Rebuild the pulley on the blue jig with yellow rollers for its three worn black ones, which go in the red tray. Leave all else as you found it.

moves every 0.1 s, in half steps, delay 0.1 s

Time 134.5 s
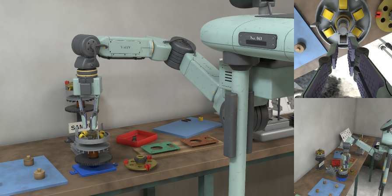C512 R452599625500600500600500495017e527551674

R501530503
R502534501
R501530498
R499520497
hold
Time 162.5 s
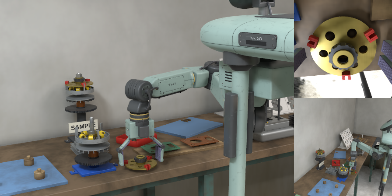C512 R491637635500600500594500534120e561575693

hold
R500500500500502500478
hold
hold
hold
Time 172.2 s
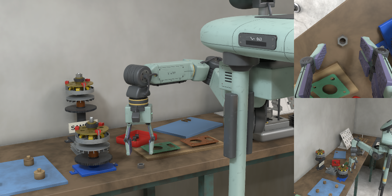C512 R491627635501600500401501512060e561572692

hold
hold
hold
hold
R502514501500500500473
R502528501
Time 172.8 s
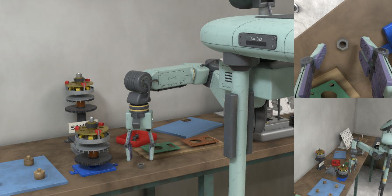C512 R491629635500600500401500512060e561573693

R502532501
R500528500
R500516500
R500506500
hold
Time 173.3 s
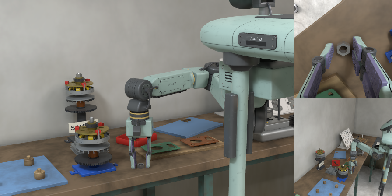C512 R492636636500600500401500512033e561576693

R500498500500500500477
hold
R500500500
hold
hold
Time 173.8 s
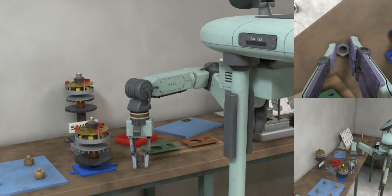C512 R492635636500600500401500512022e561576693

hold
hold
hold
hold
hold
R500486500
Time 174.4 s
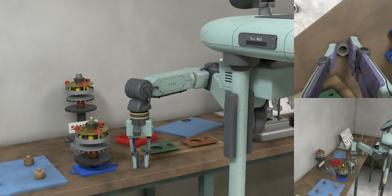C512 R492635636500600500401500512021e561576693

R498466499
R496434500500494500500
R491410500500484500500
R482392501500466500500
R472386499501446498500
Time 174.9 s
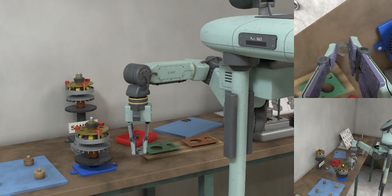C512 R490618636500600500400500501021e560569691

R455388498501420498500e452452481
R440400498500400500500e441456476
R428420499502388501500e438456473
R424440499502382501500e431478474
R422458498502382501500e431486474
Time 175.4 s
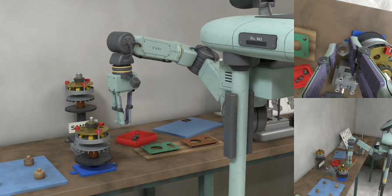C512 R475594635501600500434501425021e545559685

R422470498499388502500e435490474
R422474498499400502500e436494472
R426478498501418503500e436504472
R437484499501448503500
R452492499502476501500
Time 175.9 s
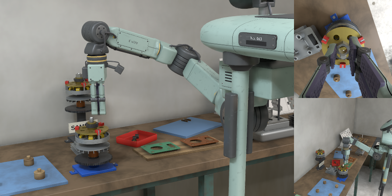C512 R456588634500600500506500400021e529558678

R471502501
R487512501
hold
R500504500
hold
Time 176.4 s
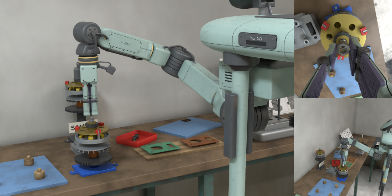C512 R452589634500600501509501400021e526559677

hold
R502506501
R503512499
R500518500
R500520500
R500516500
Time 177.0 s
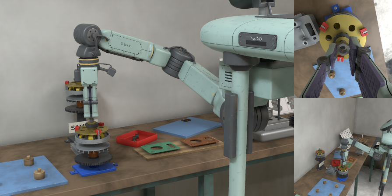C512 R452592634500600501509501400021e526560677

R500510500
R500506500
hold
hold
R500504500500534500500
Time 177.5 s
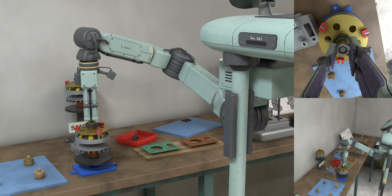C512 R452593634500600501509501400021e526561678

R500504500500574500500
R501504498500604500500
R501504498500616500500
R501504498500622500500
R501504498500624500500
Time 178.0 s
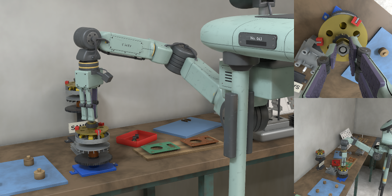C512 R452593635500600501432501427021e529554676

R501504498498624499500
R501504498498622499500e508486497
R501504498500624500500e505492498
R501504498500626500500e499504502
R501504498498624499500e498508504
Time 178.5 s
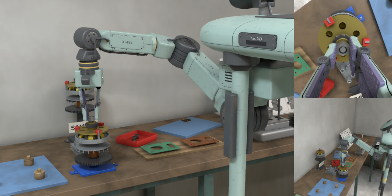C512 R452593635500600500403500526021e531550675

R501504498498626499500e498508504
R501504498500626500500e499502502
R501504498500626500500e499502502
R501504498498624499500e502500501
R501504498498624499500e502500501
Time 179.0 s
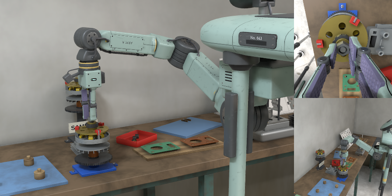C512 R452593635500600500479500598021e531551676

R501504498498624499500e502500501
R501504498498626499500e501502503
R501504498498626499500e502502501
R500504500498626499500e502502501
R500504500498624499500e498510504
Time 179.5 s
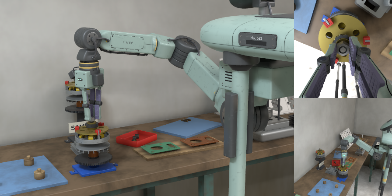C512 R452593634500600500576500565021e531550675

R500504500500624500500e501502503
R500504500500624500500e498506504
R500504500498624499500e502498501
R500504500498616499500
R500504500500606500500
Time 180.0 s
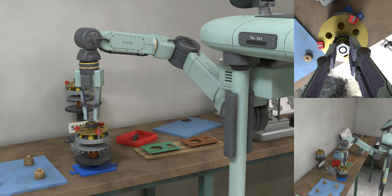C512 R452594634500600500593500464021e532549675

R500504500500578500500
R500504500500552500500e504488495
R500504500500526500500
hold
hold
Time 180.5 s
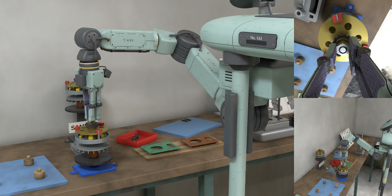C512 R452594634499600500571501429021e533545674

R500504500500500500510
R500504500500500500509
hold
hold
R501498498500494500500
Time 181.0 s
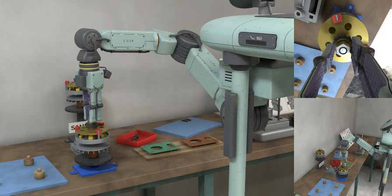C512 R452594635499600500571501429031e533545674

R500498500500462500500
R500500500500426500500
R500500500500398500500
R500500500500384500500
R500500500500378500500e482544512
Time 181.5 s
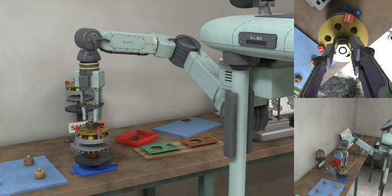C512 R452594634500600500599500488030e531551676

R500502500500378500500
R500502500502374501500
R500500500502376501500
R500500500500372500500e495512502
R500500500500374500500
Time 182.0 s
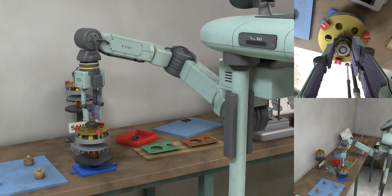C512 R452594634500600500557500582030e527560678

R500498500500374500500e501494498
R500500500500374500500
R500500500500374500500e501494498
R500502500500376500500e500498500
R500498500500374500500e500500500
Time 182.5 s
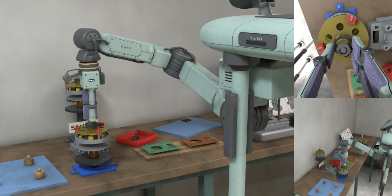C512 R452594634501600500452500588030e527559678

R500500500500374500500e500500500
R500500500500374500500
R500498500499376502500e504494500
R500500500499374502500
R500500500502374501500e503494499
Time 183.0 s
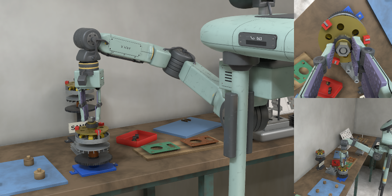C512 R452594635500600500400500497030e527560678

R500502500500374500500e501494498
R500500500500378500500
R500500500500382500500e503496499
R500500500500392500500
R500498500502420501500
